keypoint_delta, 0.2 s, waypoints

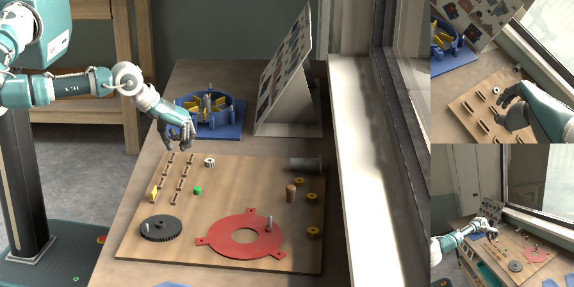R -120 823 1523, 1 100 1, 99 -1 11, 16, tips 15 32 125, 24 62 126, 6 63 125, -10 40 67, -21 39 59. Base. Camera 906, -1 47 88, 100 3 0

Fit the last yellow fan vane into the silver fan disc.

R487508453493499501502500494t500500500i500500500m500501500r500500500l499501499 B500499500
